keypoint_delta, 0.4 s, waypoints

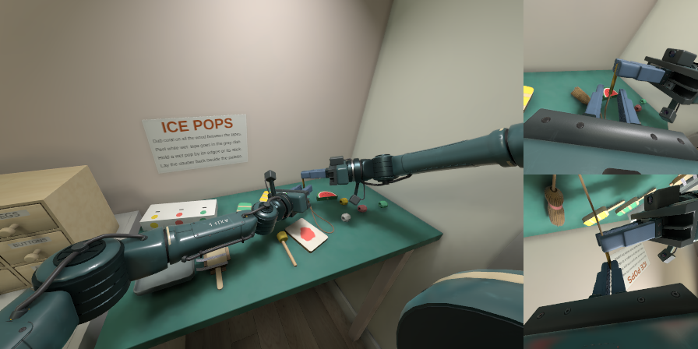R 139 265 487, -90 27 34, -40 -20 -90, 4. L 136 310 473, 64 10 76, 74 -33 -58, 26. Base. Camera 400, 0 48 88, 100 0 0

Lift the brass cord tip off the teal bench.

R500500500498499496502501504 L500499502500502500500502500 B500500500
